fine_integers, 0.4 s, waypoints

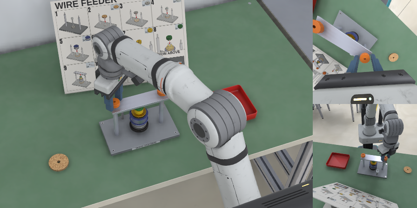R 618 40 1015, 0 0 -100, -42 91 0, 37. Camera -191 506 2099, 52 -39 -76, -59 -81 2
61803,4025,101525,6807,-30660,33,3657

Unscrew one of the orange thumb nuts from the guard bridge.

61807,3957,101607,20421,-23866,43,1809
